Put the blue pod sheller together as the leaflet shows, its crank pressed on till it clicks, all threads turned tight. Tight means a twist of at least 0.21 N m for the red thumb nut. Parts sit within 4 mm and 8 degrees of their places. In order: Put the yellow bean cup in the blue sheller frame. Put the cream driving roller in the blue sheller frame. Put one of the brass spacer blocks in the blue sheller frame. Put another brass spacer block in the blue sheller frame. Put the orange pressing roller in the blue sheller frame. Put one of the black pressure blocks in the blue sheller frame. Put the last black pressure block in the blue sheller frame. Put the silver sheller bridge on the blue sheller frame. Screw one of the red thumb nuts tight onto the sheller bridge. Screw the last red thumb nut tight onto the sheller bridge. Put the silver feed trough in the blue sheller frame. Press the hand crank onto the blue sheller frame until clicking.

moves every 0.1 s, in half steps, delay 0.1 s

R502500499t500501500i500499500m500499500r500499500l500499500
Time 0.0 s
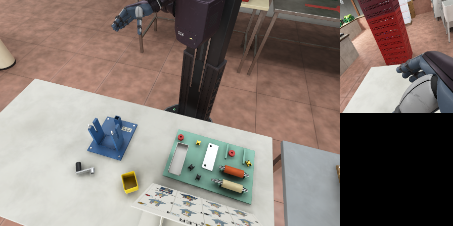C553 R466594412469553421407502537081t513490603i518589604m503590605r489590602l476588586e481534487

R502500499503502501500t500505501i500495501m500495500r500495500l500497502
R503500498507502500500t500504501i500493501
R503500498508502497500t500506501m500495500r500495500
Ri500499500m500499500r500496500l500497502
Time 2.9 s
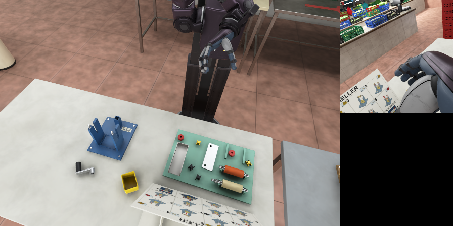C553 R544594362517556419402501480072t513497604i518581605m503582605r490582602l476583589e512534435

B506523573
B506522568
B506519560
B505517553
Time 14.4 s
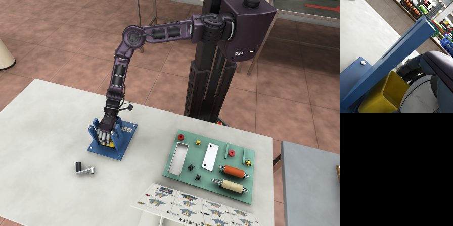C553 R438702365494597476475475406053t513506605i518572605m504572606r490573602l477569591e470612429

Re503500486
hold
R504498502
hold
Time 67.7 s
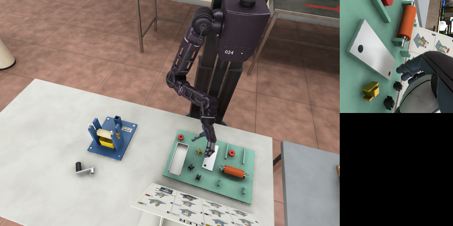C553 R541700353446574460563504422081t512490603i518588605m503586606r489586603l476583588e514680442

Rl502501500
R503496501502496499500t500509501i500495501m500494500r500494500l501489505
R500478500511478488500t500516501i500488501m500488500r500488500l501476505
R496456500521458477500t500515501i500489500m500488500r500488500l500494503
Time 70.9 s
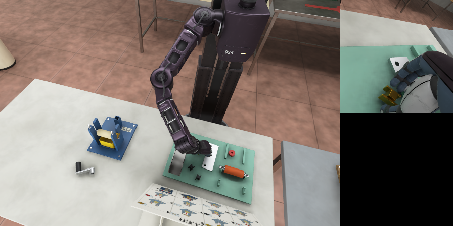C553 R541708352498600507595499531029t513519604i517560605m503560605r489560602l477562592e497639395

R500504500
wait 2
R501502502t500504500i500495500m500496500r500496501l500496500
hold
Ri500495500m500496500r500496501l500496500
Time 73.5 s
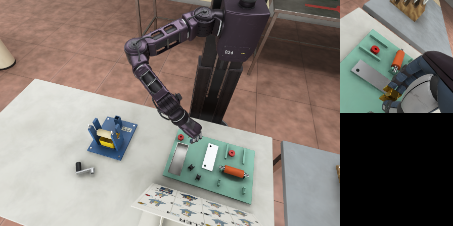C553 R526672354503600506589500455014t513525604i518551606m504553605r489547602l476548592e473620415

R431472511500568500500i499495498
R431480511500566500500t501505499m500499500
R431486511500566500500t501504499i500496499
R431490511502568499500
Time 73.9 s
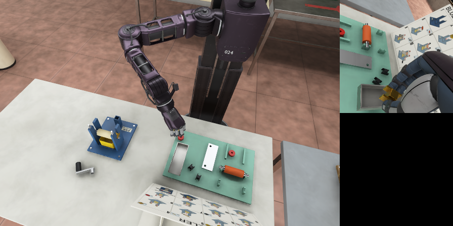C553 R511667356505600503557500418014t513525604i517551605m504553605r489547602l476548592e465615430

R431496511502568499500t501505499
R431498511500568500500t501504499
R433500510500568500500i500497499
R433500510500568500500t501503499
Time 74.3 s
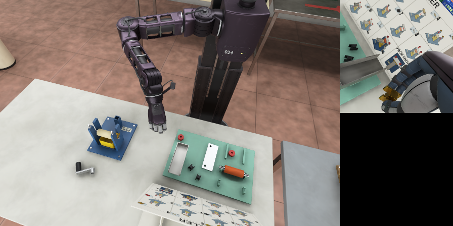C553 R496666358507600501511500401015t513525604i518551606m504553605r489547602l476548592e463612441

R433498510500568500500m499500500
R433498510501568502500
R432500508501568502500t501506499i499496499m500499500
R432500508500568500500t501508498i499495498m500498499
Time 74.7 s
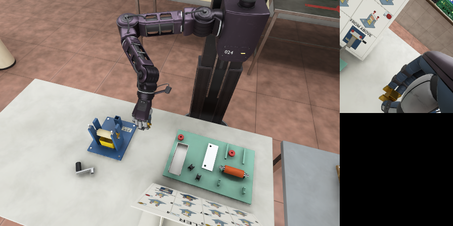C553 R481666361506600498462500407015t513525604i518551606m503553605r489547602l476548592e462612446

R428500511500568500500
R428500511501568502500i500494498m500497499r500499500l501499500
R426498510501568502500t501508498
R424498511500566500500t501510497i500493498e501498483
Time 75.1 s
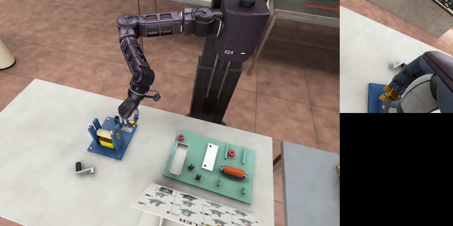C553 R465666363504600495422500437014t513525604i518551605m503552605r489546602l477548592e462612445

R419498512498566501500e501496480
R417498511499566503500t500509498e503498472
R417500511501564502500t500508498
R417500511500560500500t500507498i500494498
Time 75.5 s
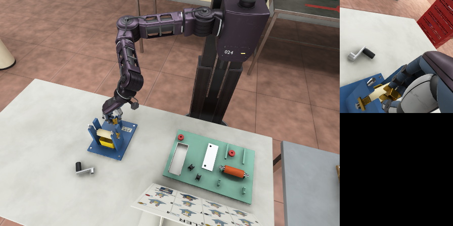C553 R447666365501600493402500481014t513526604i518551605m503552605r489546602l477547592e463611441

R415498512500556500500t501506499i500495499m500498500
R415496512501550502500t501505499
R428502511501538502500t501504499i499496499m500499499e508488461
R446512509501526502500t500504499i499497499m500499499e508498468
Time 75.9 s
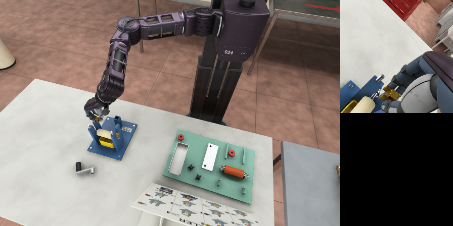C553 R429666368499600493402500520014t513525605i518551606m503552606r489546602l477547592e464609433

R470522505499514503500t500503499e506504477
R488532503
R501524502t500502499i500498499
R504510502500500500500t500504499i500497499
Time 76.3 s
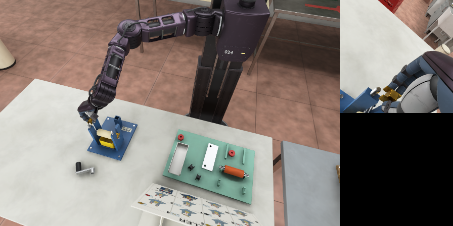C553 R423672369498600494404500529015t513524604i517551605m503552605r489546602l477547592e466609428

Rt501506499
R503498501t501510498i500495499
Rt501512497i500493498m500498499
R503500501500504500500t501509497i500493498
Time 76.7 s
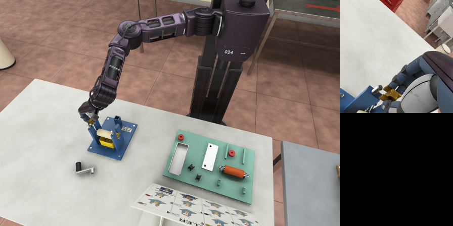C553 R423672369498600494404500529014t513526604i518552606m503553605r489546602l477547592e466609428

R504502502503510501500t500506498i500494498
R504508502503510501500t500504499i500495499m500498500
R504516500t500505499
R503514501t501507499
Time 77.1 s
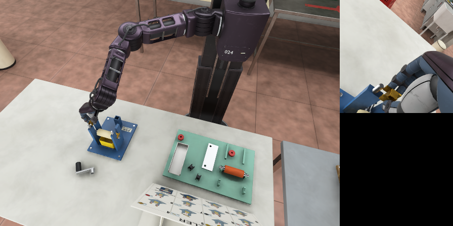C553 R423674369497600495406499534014t513525604i518551606m503553605r489546602l477547592e467610426

R501506502t501506499
Rt501504499i499496499m500499500
Ri499497499
Rt500503499
R503500501i500498499
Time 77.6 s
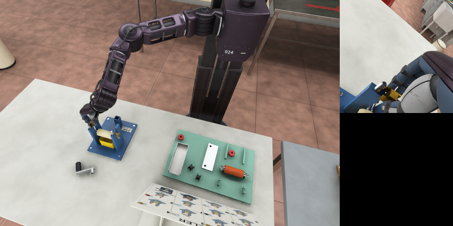C553 R423675369497600495406499534015t513524604i518551606m503553606r489546602l477547592e467611425

R503502501t500503499
R503512501t501502500
R503526501
R503540501t501503500
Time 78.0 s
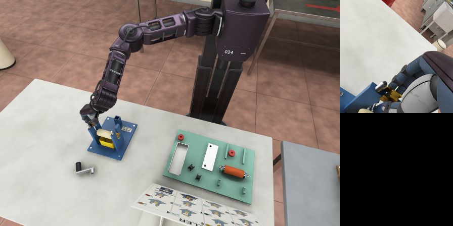C553 R423676369497600495406499534015t512524604i518551605m503552606r490545602l477547592e467611425

R506552498t500503499
R507552496
hold
hold
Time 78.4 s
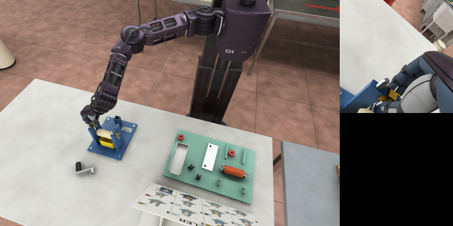C553 R422679370497600496406499534016t513523605i518551605m503552606r491535592l477547592e468613423

R507524493
R507508493
R506498494
R506490494
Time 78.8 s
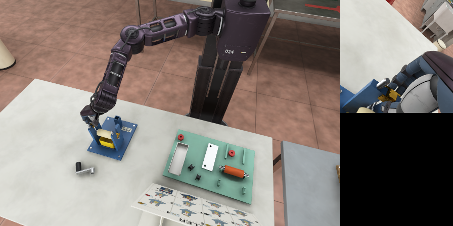C553 R422678370498600497406499533015t513523604i518551605m503552606r491536594l477547592e468613423

R504488495
R503488498498500501500t500501500r499507504
Ri500497499m501499499
R504494500
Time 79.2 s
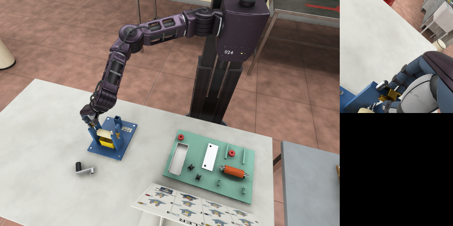C553 R423676369498600496406499534016t513525604i518552606m503553606r490543601l477547592e467612425

Rm500499499r500501501
Rt501504499i500496499m500498499
Rt501505499i500495499m500497499r500503500l500503500
Rr501503500l500505501
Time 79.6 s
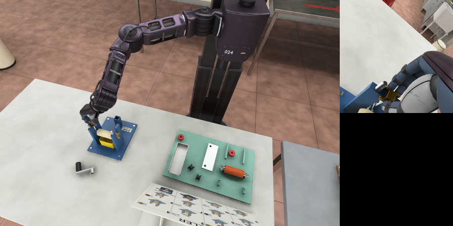C553 R423676369498600495406499534015t513525604i518552606m503553605r490545602l477547592e467611425

Rr501503500l499506501
Rr501503500l500506501
Rr500503500l500506500
Rr500503500l500505500
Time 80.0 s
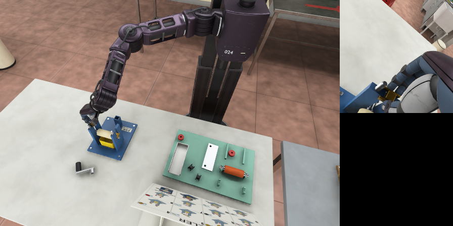C553 R423676369498600495406499534014t513525604i518551606m503553605r491548602l477553593e467611425

Rr500503500l501505500
Rr500503500l501506500
hold
hold
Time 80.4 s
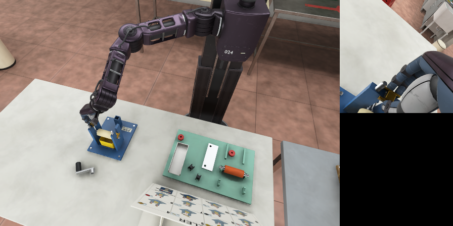C553 R423676369498600495406499534014t513525604i518551606m503552605r491552602l478560593e467611425

R501500502493500490500
R498500504488500482500
R498502504488500482500
R499504503489500486500
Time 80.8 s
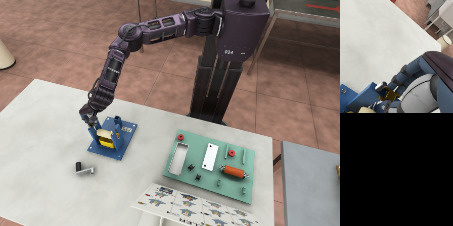C553 R423676369504600491406507534014t513525604i518551606m503553605r491553602l478563593e466611427

R501504502492500491500
R501506502
R503510501
R504510500
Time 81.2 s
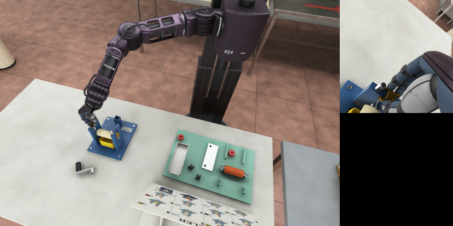C553 R422677369511598485407516533014t513525604i518551606m503552605r491553602l478563593e466612429

R503506501
hold
hold
hold
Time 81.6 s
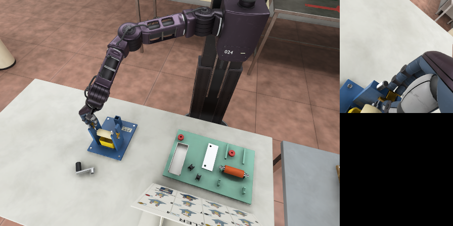C553 R422679369511598485407516533014t513525604i518551606m503553605r491553602l478563593e466612428

R504510500501500502500
R504520500
R504524500501500502500
R504524500502500503500e505506485
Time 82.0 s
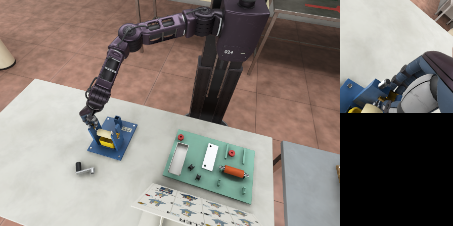C553 R422681369511598486407515533014t513525604i518551606m503553605r491553602l478563593e466613428

R504524500e506506487
R504522500499500503500e503508491
R503514501
hold
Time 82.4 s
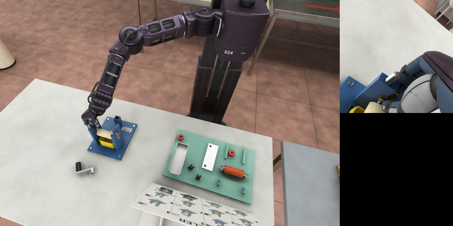C553 R422686369509599487407513533014t513525604i518551606m503553605r491553602l478563593e467614426

hold
hold
Rt500502500i500498500m500499500r500502500l500502500
R504496500t499500500i500499500m500499500r500499500l500499500
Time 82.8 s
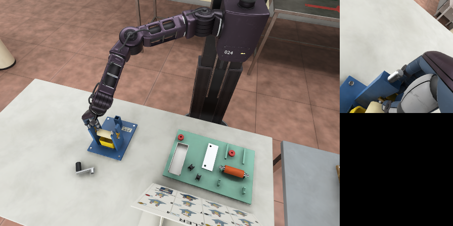C553 R422687369509599486407513533014t513525604i518551606m503553605r491553602l478563593e467615426

R504498500t500498500i500502500m500502500r500502500l500502500
Rt500496500i500504500m500504500r500504500l500504501
R503498501t501495500i500504500m500505500l500503500
Rt500498500l500498500
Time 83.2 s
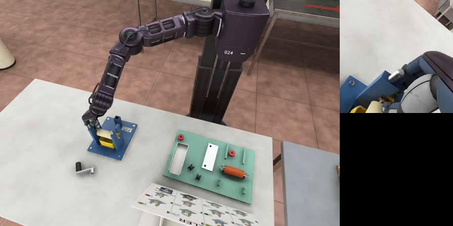C553 R423687369509599486406513533020t512522604i518554606m503556606r490556602l478566593e467615426

Ri500504500l499499499
Ri500503499m500500499l499499499
Rr499500500l499497499
Ri499500499l500495499
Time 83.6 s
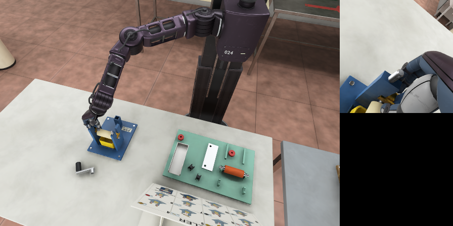C553 R423686369509599486406513533024t512521604i518558606m503558605r490558602l477564593e467614426

Rt500499500
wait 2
R504496502
Rl500501500
hold
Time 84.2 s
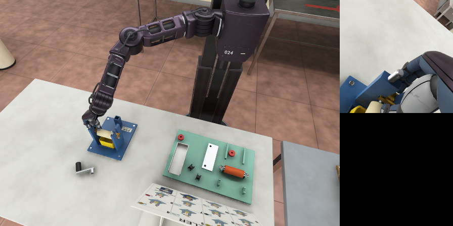C553 R423686369509599487406513533025t512520604i517558605m503558605r490558602l477560592e467614426

hold
R501476502t500490500i500511500m500511500r500511500l500510500
R503452501
R507438500l500508500
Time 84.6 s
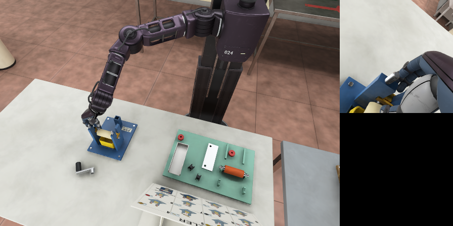C553 R422683369509599486407513533034t512516605i517563605m503563605r489563602l477565592e467614426

R521438499501496502500
R554446491501490502500l500501500
R589456483502482503500e492478517
R612464478502476503500
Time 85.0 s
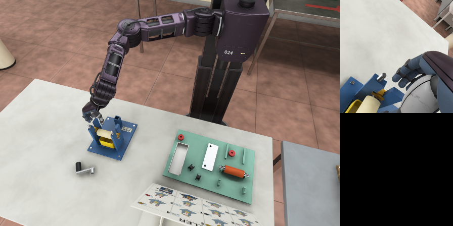C553 R430671368508599487405512529046t512510604i517569605m503569605r489569602l477570592e465610431

R625470476502472503500
R628476477503470505500e513434475
R623478477503468505500e519432464
R624480475504464507500e522450460
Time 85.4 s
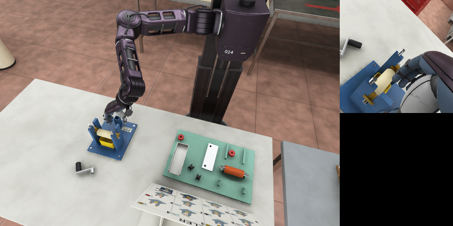C553 R455665363506599490401507508046t512510604i517569605m503569605r489569602l477570592e466601430

R626488474504462507500e527464449
R629498471503460505500e533472441
R627504468502460506500e539478435
R624510467502458506500e547480429
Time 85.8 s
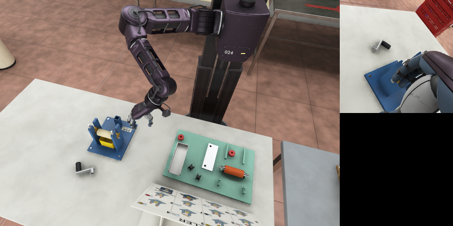C553 R481664357503600494402502481046t512510604i517569605m503569605r489569602l477570592e471592419

R624516467500456507500e555482426
R623522468498456508500e561494425
R621526467498458508500e567502426
R619532466500458507500e570514428
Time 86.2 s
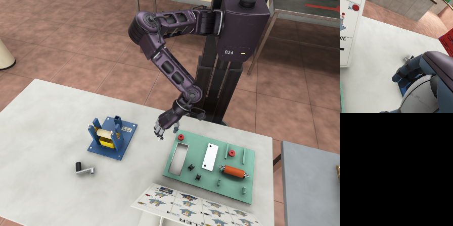C553 R507667349498600494413496451046t512510604i517569605m503569605r489569602l477570592e483588403

R620534465497458507500e574520433
R620536465496458505500e577526438
R616538466496460505500e581528445
R614538467494462506500
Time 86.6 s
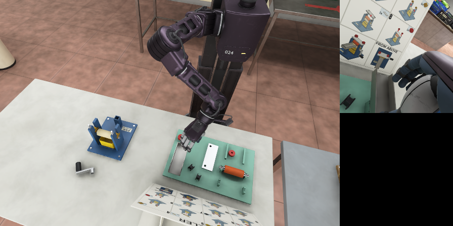C553 R532675341495600492432491427046t512510604i517569605m503569605r489569602l477570592e499592388

R617540467494462506500
R615544468496466505500
R613548468495468503500
R605550470495472503500
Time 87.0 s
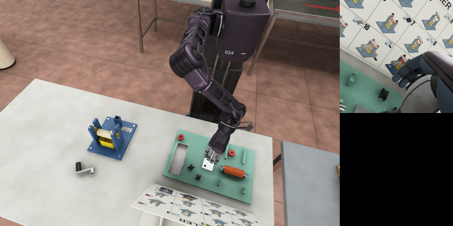C553 R556685334494599488454486412046t512510604i517569605m503569605r489569602l477570592e517601379

R594550473495478503500
R579548478496484500500e550572496
R558542484496488500500e533566503
R530524490
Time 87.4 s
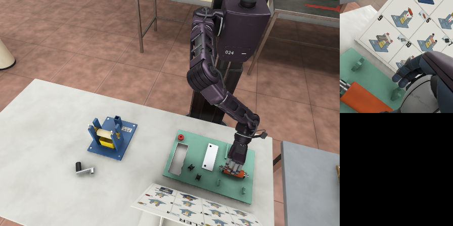C553 R575695328494599484468483407046t512510604i517569605m503569605r489569602l477570592e532614376

hold
R498500501
hold
hold
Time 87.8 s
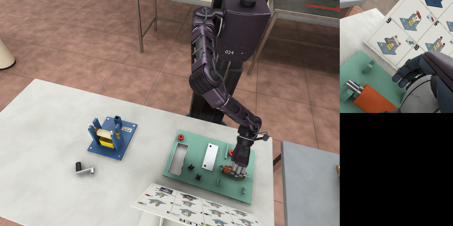C553 R577697327494598483469482407046t512510604i517569605m503569605r489569602l477570592e534619376

hold
hold
R498500501
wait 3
R501510502t501503500i500498500r500498500l500498500
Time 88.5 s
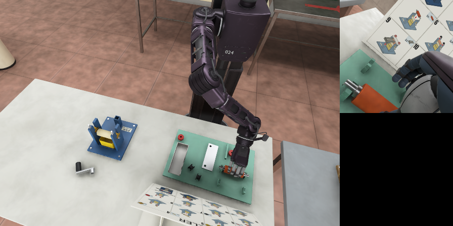C553 R576697327494598483469482407046t512510604i517569605m503569605r489569602l477570592e534619376

R501522502500498500500t501508499i500496500m500498500e498526504
R501530502t500503500i500499500m500499500e491540508
R499532503500500500500t500508499i500496500m500497500
R501528502t500497500i500500501m500499500
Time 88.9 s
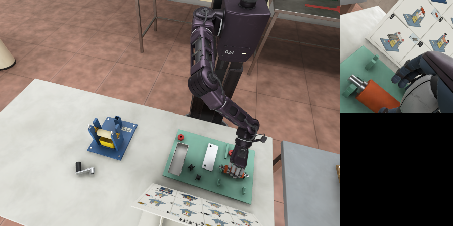C553 R576701327495598484470483406039t513515604i517566605m503568605r490567602l477568592e533624377

R504524502m500499500
R501516502t500496501i500501500
hold
hold
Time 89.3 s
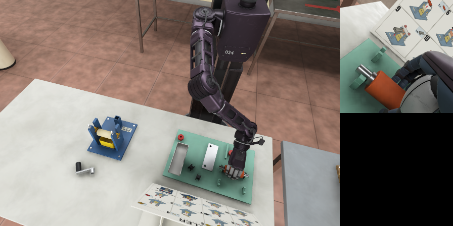C553 R576707327494598484470483406041t513513604i517566606m503566605r490567602l477568592e534628378

R501498502
hold
hold
hold
R503498501
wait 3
R502500503t500505500i500495500m500495500r500495500l500496500
R502502503
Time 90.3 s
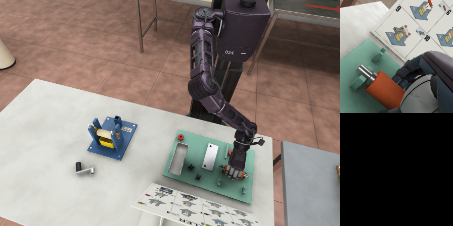C553 R576707327495598483470483406042t513512605i517566605m503566605r490567602l477568592e534628378

R501500502t500506499i500495500m500495500r500495500l500496500
R501498502t500505499i500495500m500495500r500495500l500496500
Rt500504499i500498500m500499500l500496500
R501498502t501512498i500495499m500498500r500495500l500494500
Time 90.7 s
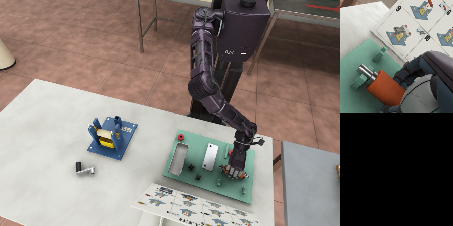C553 R576707327495598483470483406029t513518604i517560605m503560605r490560602l477563592e534629378

Rt502521494i500490497m500497498l500496500
Rt502525492i500488497m500495498r500496499
R501494502i500488497r500495498
R500480500t502525492i500487497m500494499l500497500
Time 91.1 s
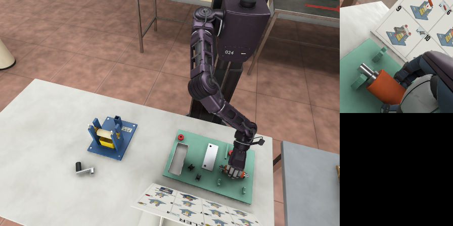C553 R576707327495598484470483406025t513521604i518558605m503559604r489559603l477558592e534629378

R498462501t502523493
R482448505t502521493i499489497m500495499r501496499l500498500e470458493
R460444512t500515496i499492498m500497499r501498500l501499500e452448495
R430440517t498511497i500494498m500498499r500499500e426442503
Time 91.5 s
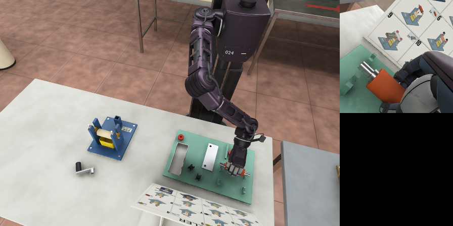C553 R574699328495598483470482406025t514521604i517559605m503558605r489558602l476557592e531624377

R408436524t498507498i500495499m500499500e404442514
R398436526t497505499i500496499m500499500e399442525
R393436529e392440536
R392440532497500502500t499510498i500494499
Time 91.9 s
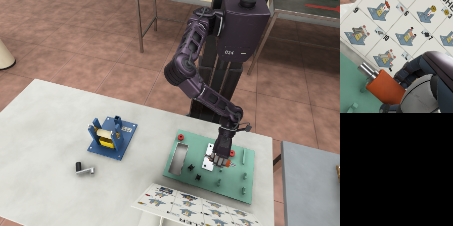C553 R554686332495598483470482406027t513520604i517559605m503559605r489558602l477557592e513611380

R394442535492500503500t500513497i500494499m500498500e402456559
R392446539484500505500r501498499e406464568
R394448542477500508500i500493499m500497499l499500500e406480580
R395448544473500510500t499511497i500494499e398506599
